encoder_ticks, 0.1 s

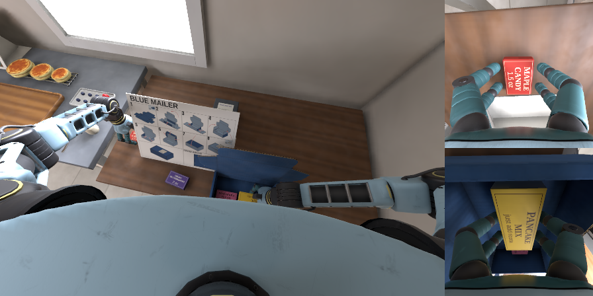R joints 48 52 -115 125 -153 51 100, 200 -114 832, 1 25 -97, -100 8 1, 49, tips 19 -33 130, 19 33 131, -19 33 131, -19 -33 131. L joints 39 54 -67 56 -103 58 -10, 450 469 807, 0 0 -100, 98 -18 0, 56, tips 19 35 131, 19 -37 131, -19 -37 131, -19 36 131. Torso joints 842. Base. Head 6 66. Camera 113 7 1519, 40 4 -91, 11 -99 0
2591,2640,735,3470,307,2631,3184,49,19,-33,130,19,33,131,-19,33,131,-19,-33,131,2491,2658,1289,2683,873,2708,1930,56,19,35,131,19,-37,131,-19,-37,131,-19,36,131,842,0,0,2048,2117,2798

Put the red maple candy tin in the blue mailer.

2580,2611,720,3418,290,2599,3198,36,19,-32,130,19,31,130,-19,31,130,-19,-31,130,2486,2642,1287,2660,871,2693,1919,31,19,24,131,19,-25,131,-19,-25,131,-19,25,131,841,0,0,2048,2117,2797
